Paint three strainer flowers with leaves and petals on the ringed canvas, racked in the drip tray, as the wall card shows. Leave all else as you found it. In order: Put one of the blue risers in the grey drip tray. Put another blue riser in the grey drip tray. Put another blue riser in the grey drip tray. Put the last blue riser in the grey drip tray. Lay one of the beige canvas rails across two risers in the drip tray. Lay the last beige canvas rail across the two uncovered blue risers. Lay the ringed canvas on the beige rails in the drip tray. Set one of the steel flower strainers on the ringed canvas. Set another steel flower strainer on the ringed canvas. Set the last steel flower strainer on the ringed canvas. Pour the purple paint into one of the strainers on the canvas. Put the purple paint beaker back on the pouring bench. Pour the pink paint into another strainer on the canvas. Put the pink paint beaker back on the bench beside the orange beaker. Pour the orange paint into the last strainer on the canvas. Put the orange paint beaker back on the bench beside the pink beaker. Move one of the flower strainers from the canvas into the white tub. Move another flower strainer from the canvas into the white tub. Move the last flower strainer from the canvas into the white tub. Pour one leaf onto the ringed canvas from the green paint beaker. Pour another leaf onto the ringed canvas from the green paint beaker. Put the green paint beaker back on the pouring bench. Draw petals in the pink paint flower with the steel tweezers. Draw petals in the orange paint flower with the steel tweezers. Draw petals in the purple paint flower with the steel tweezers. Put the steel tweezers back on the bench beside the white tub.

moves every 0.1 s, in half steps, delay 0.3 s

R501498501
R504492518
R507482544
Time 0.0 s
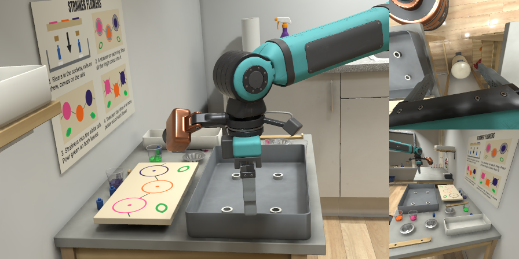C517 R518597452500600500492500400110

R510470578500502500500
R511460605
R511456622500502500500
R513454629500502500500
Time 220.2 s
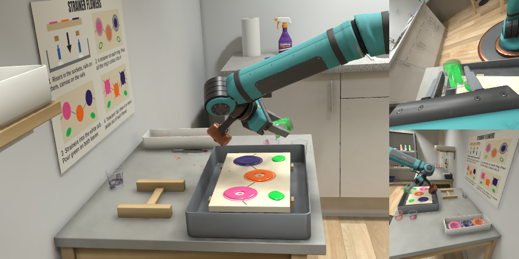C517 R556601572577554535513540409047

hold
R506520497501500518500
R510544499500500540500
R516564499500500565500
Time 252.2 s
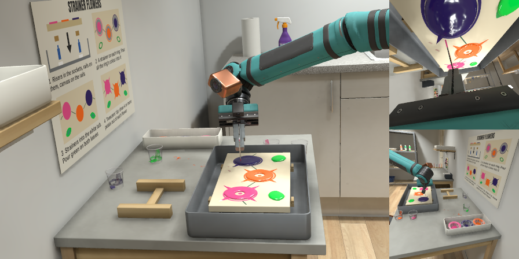C517 R526608555493568427600501491001

R520504472
R523500466
R525498463
R525498463
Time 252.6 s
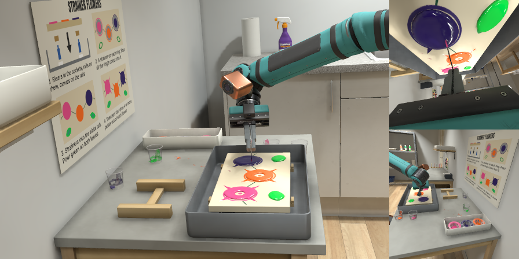C517 R531610555494568427600500491001

R525496463
R525496463
R524496465
R518488473
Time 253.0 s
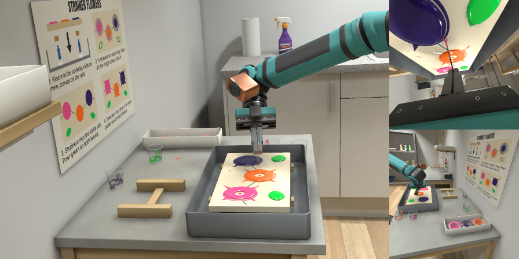C517 R535610548494568427600500492001

R507480493
R487482533
R469490568
R458498591
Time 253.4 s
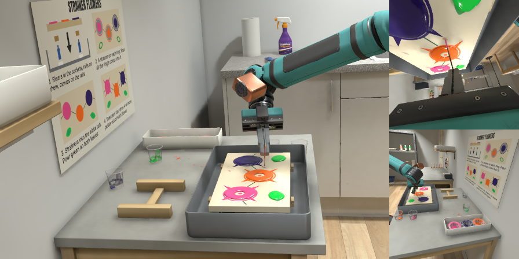C517 R538609544494568427600500491001

R460504588
R479510561
R500514534
R520510514
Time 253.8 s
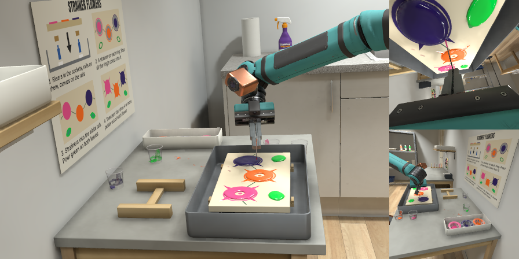C517 R532608557494568427600500492001

R531504511
R537498514
R540498517
R540498517
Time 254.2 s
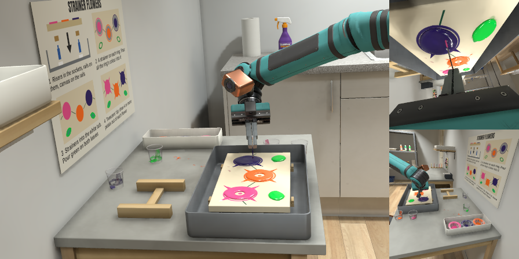C517 R533610562494568427600500491001

R541498516
R541498516
R538496513
R527488510
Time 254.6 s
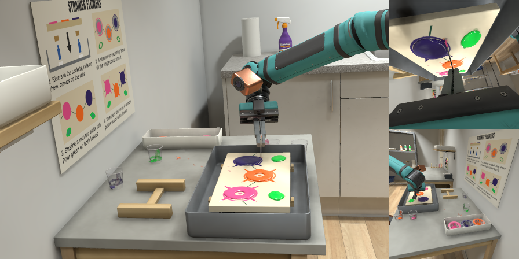C517 R540610566493568427600500491001

R508480503
R466480489
R424490475
R400498468
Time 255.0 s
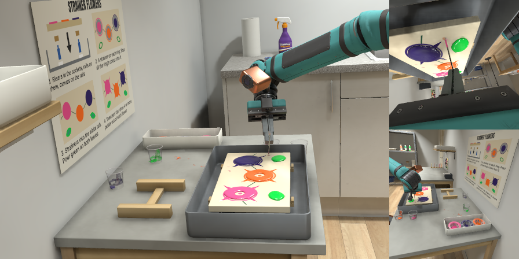C517 R545609568493568427600500491001

R401504469
R431508482
R462512499
R480510514
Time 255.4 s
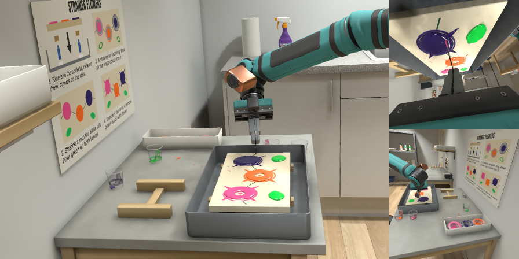C517 R530608563495568427600499492001

R483504525
R479500530
R479498533
R477498534
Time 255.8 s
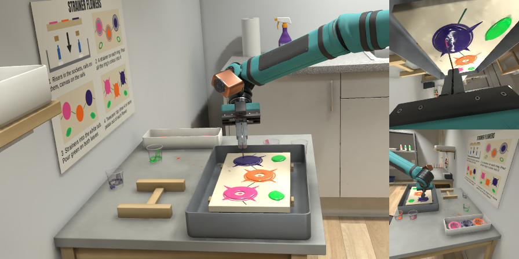C517 R524610565494568427600500492001

R477496534
R477496534
R479496530
R486488520
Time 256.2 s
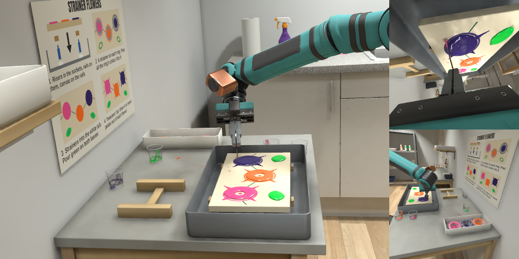C517 R520610571494568427600500491001

R494480508
R499480501
hold
hold
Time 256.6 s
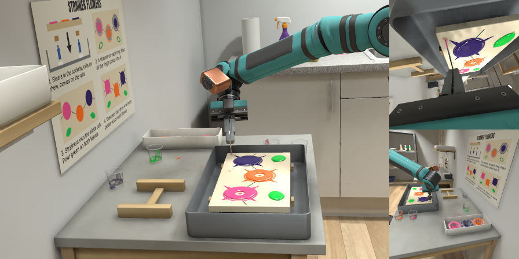C517 R517609575494568427600500492001

hold
hold
hold
hold
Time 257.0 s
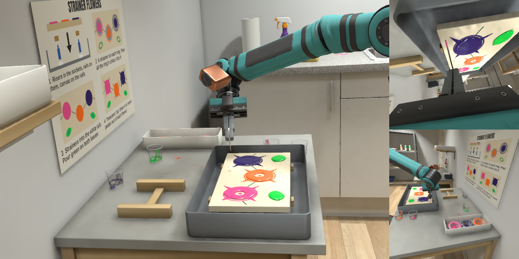C517 R517608575494568427600500491001

R503496497
hold
hold
R494482508504508496500
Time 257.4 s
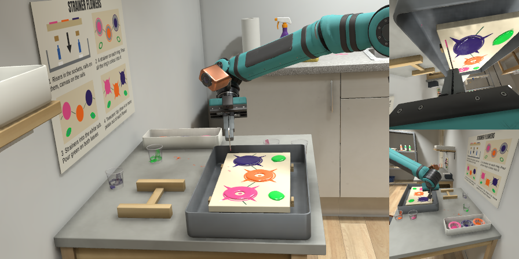C517 R517608575494568427600500491001

R484468524507520490500
R468466550513540482500
R455476571520556475500
R445488586524568470500
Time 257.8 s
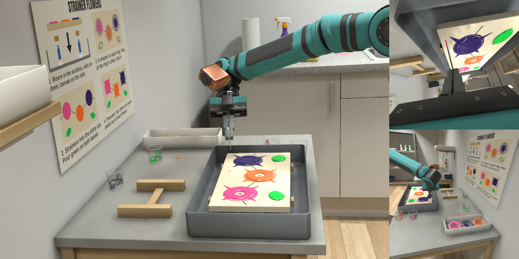C517 R516605577492570429599498487001

R442496592525572469500
R443506593525574469500
R443516596527574467500
R446528596527574467500
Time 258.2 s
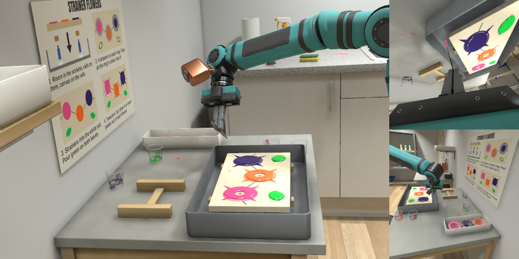C517 R507603591482580442587485452001

R446536596527574467500
R449550596527574467500
R449560596528574466500
R451572595528572466500
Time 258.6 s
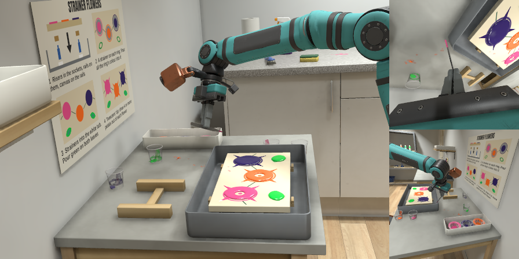C517 R497607607479591464553480418001

R452576593528572466500
R456580589525568469500
R460578579523562472500
R472570557518544479500
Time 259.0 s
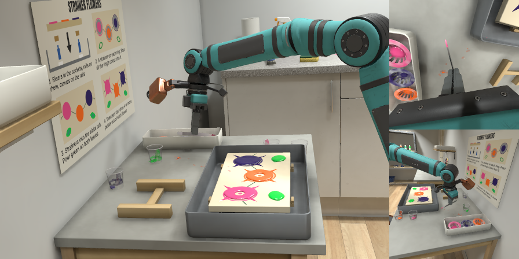C517 R489619624488598486509487401001

R484558533513528487500
R494544514
R500532503
R500520500
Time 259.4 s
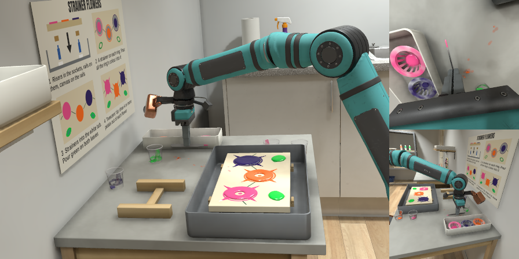C517 R483632635499600499479498402001

hold
R501500499
hold
hold
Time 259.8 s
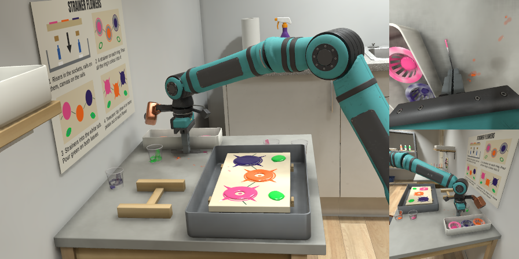C517 R482636636500600500477500403001

R501498499500500500510
R501498499500500500506
hold
R503496497500500500504
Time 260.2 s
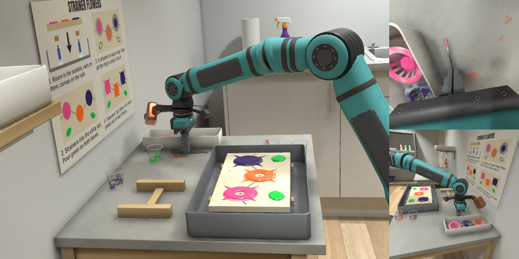C517 R482636636500600500477500403011

R503496497500500500506
hold
R501498499500500500515
hold
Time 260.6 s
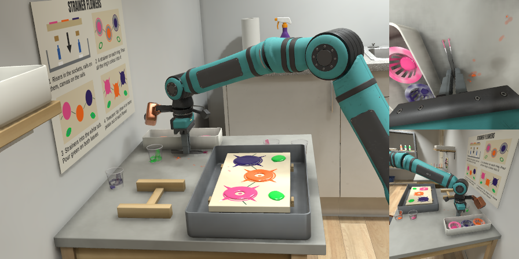C517 R483637636500600500477500403011

hold
R501496499
hold
hold
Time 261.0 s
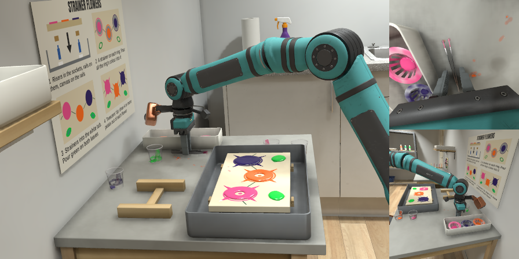C517 R483637636500600500477500403026

R503474497
R503450494500500500515
R513422484
R521408473500500500518
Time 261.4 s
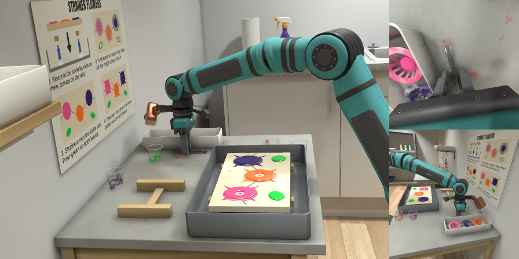C517 R483636636500600500477500403026

R531400463
R534396458500500500515
R534400458
R531408460500500500506
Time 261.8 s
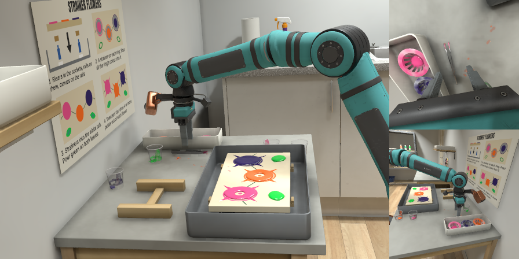C517 R485622633500600500477500403058

R525424469
R518444476
R511466486
hold
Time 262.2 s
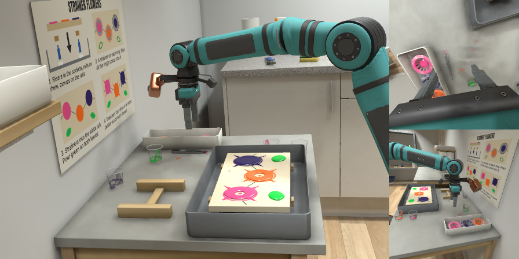C517 R491606626500600500477500403080

hold
hold
hold
hold
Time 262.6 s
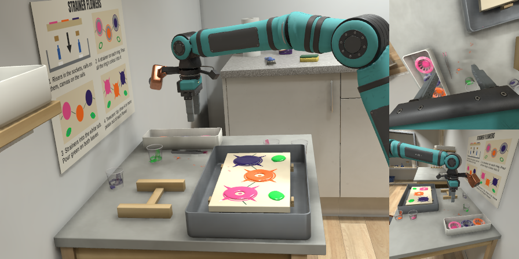C517 R492602625500600500477500403080

hold
hold
hold
hold
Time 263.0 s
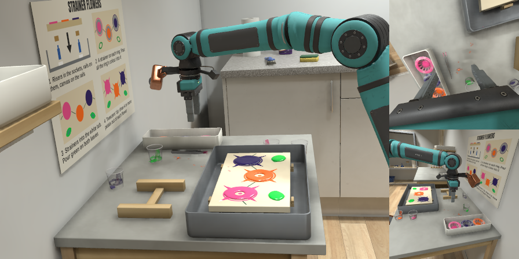C517 R492602625500600500477500403080

hold
hold
R503496497
hold
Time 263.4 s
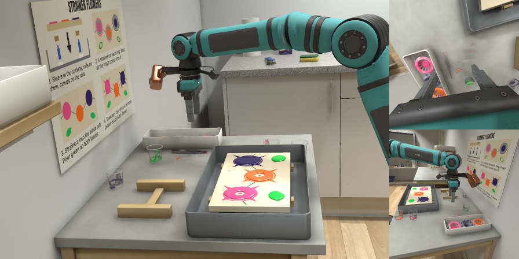C517 R492603625500600500477500403080

hold
hold
hold
hold
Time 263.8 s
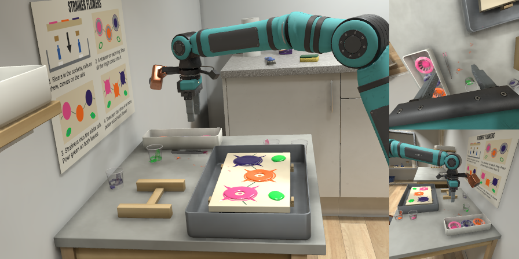C517 R492602625500600500477500403080

hold
hold
hold
hold
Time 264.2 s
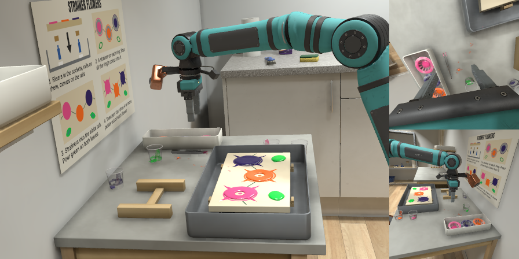C517 R492602625500600500477500403080

done
